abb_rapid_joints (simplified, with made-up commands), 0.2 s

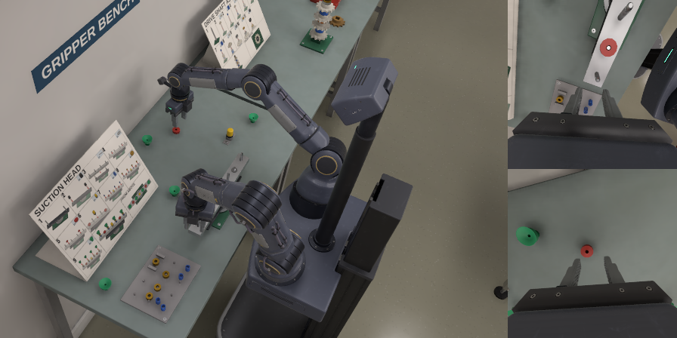R joints -8 60 -19 52 -4 68 6, 642 -229 64, 0 -1 -100, -12 -99 1, 44. L joints -6 11 4 124 -26 51 -45, 344 192 127, 0 0 -100, -96 -29 0, 37. Torso joints 540. Base. Camera -67 1016 1571, 19 -60 -77, -90 -43 12
T_ROB_R: MoveAbsJ [-7.5,59.8,-19.0,52.5,-4.5,68.3,6.2], v10, fine, tool0;
T_ROB_R: g_MoveTo 43.9;
T_ROB_L: MoveAbsJ [-6.3,11.4,3.9,124.0,-26.3,51.5,-45.4], v10, fine, tool0;
T_ROB_L: g_MoveTo 37.5;
Set_torso [540.2];
Set_base [0.0,0.0,0.0];

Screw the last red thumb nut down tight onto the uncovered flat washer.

T_ROB_R: MoveAbsJ [-7.6,62.6,-18.6,49.3,-4.2,68.5,6.8], v100, fine, tool0;
T_ROB_L: MoveAbsJ [-3.2,8.7,0.8,124.2,-26.0,51.3,-43.0], v200, fine, tool0;
Set_base [0.1,0.0,0.0];
